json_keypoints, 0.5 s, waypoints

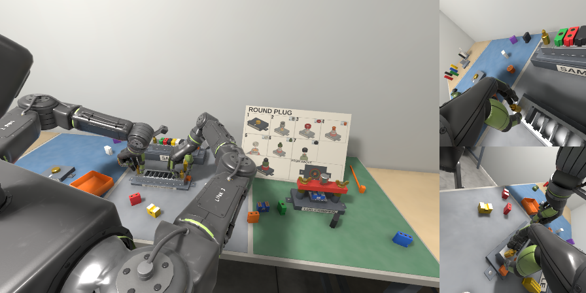R 516 39 946, -1 0 -100, -58 82 0, 23, tips 15 27 124, 24 66 125, 6 66 125, -10 40 66, -21 40 59. L 470 212 946, 1 -1 -100, -27 -96 0, 23, tips 15 -27 124, 24 -65 125, 7 -66 125, -10 -40 66, -22 -39 59. Base. Camera -27 -326 1463, 79 31 -52, 37 -93 2
{"right": {"points": [516.6, 38.8, 1066.3, 528.5, 21.3, 946.2, 503.5, 56.7, 946.4], "thumb": [14.5, 27.4, 124.4], "index": [23.7, 65.5, 125.1], "middle": [6.5, 66.0, 125.2], "ring": [-9.8, 40.2, 65.8], "little": [-21.1, 39.5, 59.1]}, "left": {"points": [467.8, 212.5, 1065.9, 463.7, 190.8, 945.9, 475.3, 232.7, 945.9], "thumb": [15.4, -27.3, 124.0], "index": [23.6, -65.5, 125.5], "middle": [6.6, -65.9, 125.3], "ring": [-10.0, -40.4, 65.7], "little": [-21.6, -39.4, 59.3]}, "base": [0.0, 0.0, 0.000]}

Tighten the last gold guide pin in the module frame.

{"right": {"points": [515.8, 38.8, 1066.8, 522.7, 28.2, 946.7, 507.3, 50.0, 946.8], "thumb": [14.6, 35.7, 124.4], "index": [23.7, 57.8, 125.1], "middle": [6.5, 56.3, 125.2], "ring": [-9.9, 40.1, 65.6], "little": [-20.8, 39.5, 59.1]}, "left": {"points": [467.7, 212.4, 1065.8, 465.8, 198.3, 945.8, 473.2, 225.0, 945.7], "thumb": [14.5, -33.6, 124.0], "index": [23.6, -54.6, 125.6], "middle": [6.6, -56.1, 125.3], "ring": [-10.0, -40.5, 65.4], "little": [-21.3, -39.4, 59.0]}, "base": [0.0, -0.1, -0.001]}
